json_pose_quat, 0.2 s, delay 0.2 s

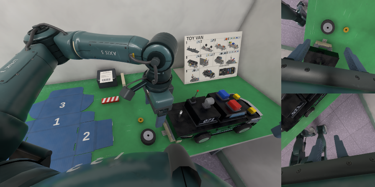R 301 -264 276, 1 0 -100, 3 -100 0, 31. L 332 41 200, 1 -1 -100, 85 53 1, 86. Base. Head 16 46. Camera 107 22 514, 67 19 -72, 27 -96 0
{"right": {"position": [0.301, -0.264, 0.276], "rotation": [0.001, 1.000, 0.015, 0.004], "gripper": 0.031}, "left": {"position": [0.332, 0.041, 0.200], "rotation": [0.007, 0.484, 0.875, -0.001], "gripper": 0.086}, "base": [0.000, 0.000, 0.000], "head": [0.272, 0.798]}

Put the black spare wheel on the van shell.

{"right": {"position": [0.301, -0.265, 0.276]}, "left": {"position": [0.324, 0.049, 0.101], "rotation": [0.002, 0.484, 0.875, 0.002]}, "head": [0.270, 0.798]}
